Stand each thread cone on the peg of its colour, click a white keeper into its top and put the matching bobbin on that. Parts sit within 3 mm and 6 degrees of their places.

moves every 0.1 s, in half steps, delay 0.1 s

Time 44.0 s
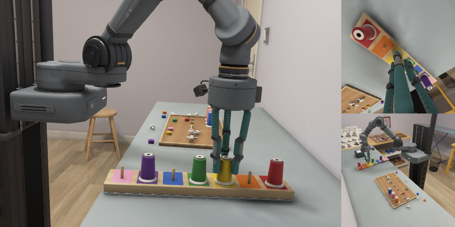C513 R535566422499600500494500400031e498455447

hold
R500502500500500500511
hold
hold
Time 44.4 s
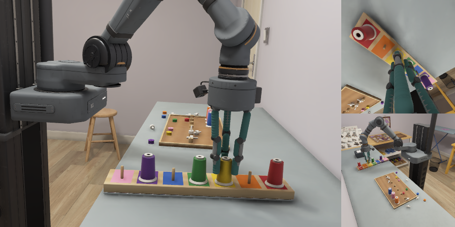C513 R535567422500600500494500400038e498455447

hold
hold
hold
R500486500
R500462500
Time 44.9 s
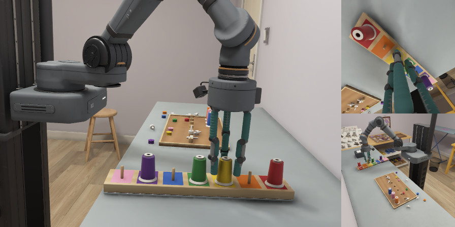C513 R535566422500600500494500400042e497454448

R500446520500500500504
R503446556500498500500
R507460587500494500500
R508478604500490500500
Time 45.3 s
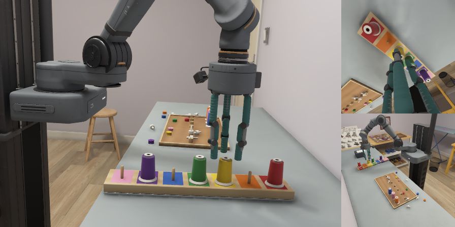C513 R536555432500600500496500400046e493449457

R509492610500488500500
R510500614501488502500
R510502614501486502500
R510502612501486502500
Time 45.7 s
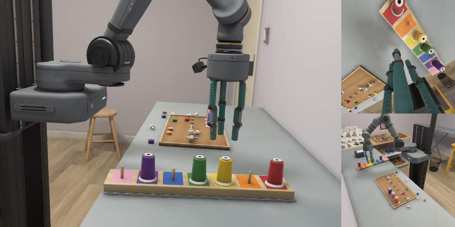C513 R538554453500600500504500400046e492446471

R508500613500488500500
R508500613502488499500
R508500613502486499500
R510500612502486499500
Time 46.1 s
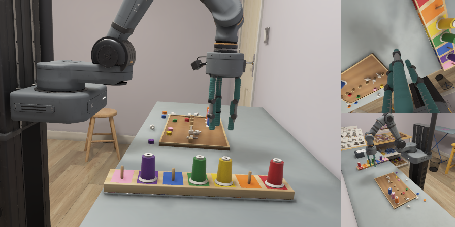C513 R540554480500600499515499401046e492445485

R510500612501488502500
R509500615501488502500
R510500614502486499500
R510500612502486499500
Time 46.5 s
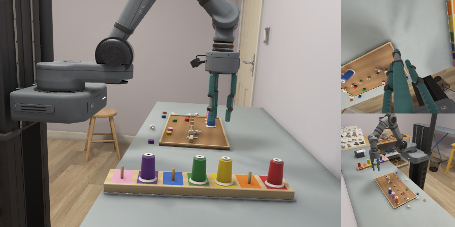C513 R542554505500600499525499403046e494446499

R507500611502488499500
R510500612502488499500
R510500612500486500500
R510500612500486500500
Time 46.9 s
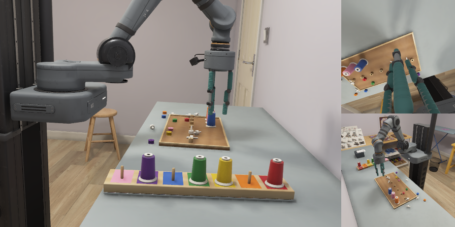C513 R544554529499600499534499406046e497449513

R508502613502488499500
R510502612502488499500
R510506608502488499500
R508516600501492497500
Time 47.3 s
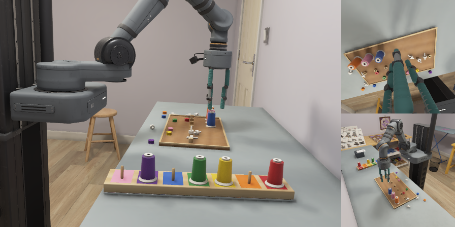C513 R545555550499600499541499409046e500456527

R505522574501494497500
R504524542
R502520514
hold
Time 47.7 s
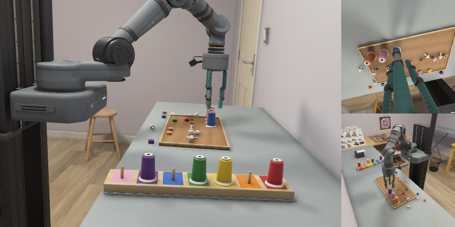C513 R546559564500600499545499410046e502461535

hold
R502500499
hold
hold
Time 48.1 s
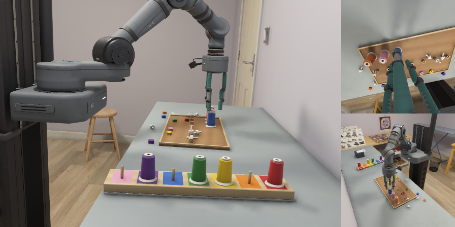C513 R546560564500600499545499410046e502461535

hold
hold
R499514498501500502500
R499530498
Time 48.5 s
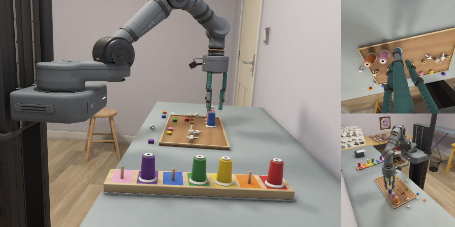C513 R546562564500600500545500410046e502461535

R501542497
R500544500
R500534500
R500522500502500499500
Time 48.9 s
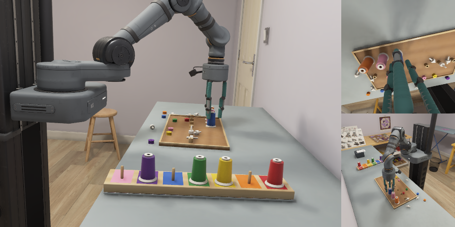C513 R547570564499600500544500410046e505465536

R500510500
hold
hold
R498500501500500500480
hold
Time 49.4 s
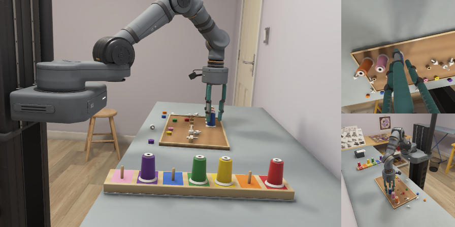C513 R546571564500600500544501410046e505465536

R500500500
hold
hold
hold
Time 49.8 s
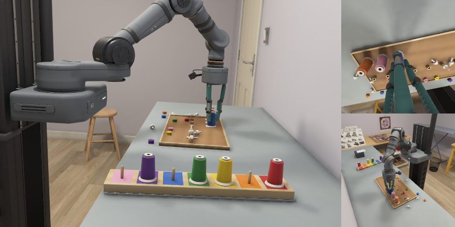C513 R546571564500600500544501410031e505465536

hold
R500500500500500500494
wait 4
R500478500
R498456495500502500500
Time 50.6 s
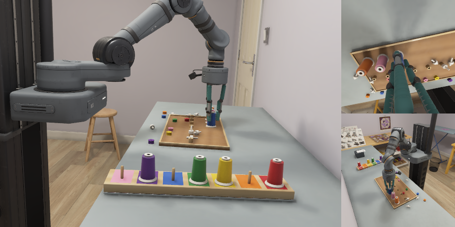C513 R546568564500600501544501410031e505464536

R491436471500508500500
R483430444500516500500
R478442418500524500500
R473460402499532503500
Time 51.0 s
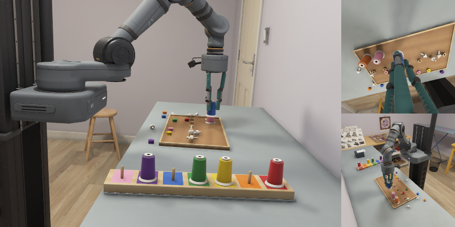C513 R544556553501600501534501406031e498454526

R470476397499534503500
R470484395499536503500
R469492393499536503500
R469496393499536503500
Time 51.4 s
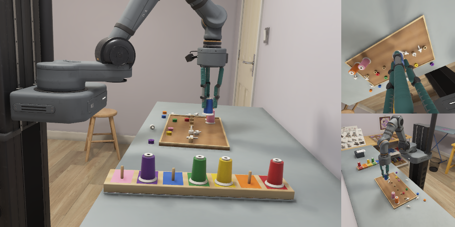C513 R536552528500600501505501400031e490446512

R469498393498536501500
R469498393496536502500e468482455
R469498393498534501500
R470498395499534503500
